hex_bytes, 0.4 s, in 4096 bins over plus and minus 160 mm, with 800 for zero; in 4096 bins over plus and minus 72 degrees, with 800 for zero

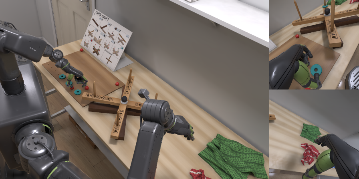R 187 657 481, 0 100 0, 89 0 45, 96, tips 15 -12 123, 21 106 124, 4 106 125, -13 107 122, -28 104 102. L -257 969 1038, 8 92 -39, -98 1 -18, 32, tips 15 -14 108, 16 -79 110, 6 -44 74, -9 -40 66, -21 -39 60. Base. Camera 1023, 6 67 74, 100 -9 0

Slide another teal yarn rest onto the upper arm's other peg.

8008008008008008000008008008008008008008008008008008008008008008007A08018BB800800800A9E800800800800800800800800800800800800800800800800800800
